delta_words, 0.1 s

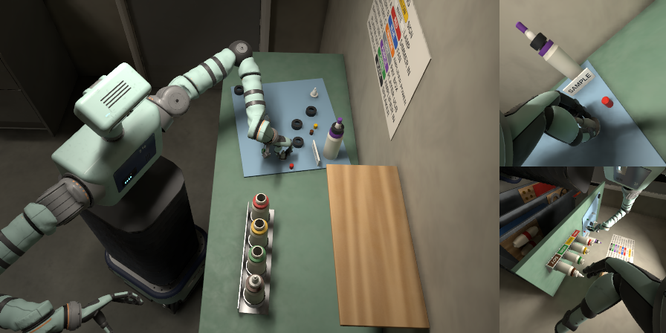R -305 1058 240, 76 53 -37, 44 0 90, 81, tips 13 -10 103, 18 89 104, 3 90 105. L 132 1265 899, 0 100 0, -94 0 -34, 13, tips 14 -27 104, 20 -52 105, 6 -53 105. Base. Camera 1306, 0 83 55, 100 0 0

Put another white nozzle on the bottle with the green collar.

R right 0t500500500i500500500m500500500 L left 1 up 24 near 22 cw 3 close 13t501490497i499505499m500505498 B500500500
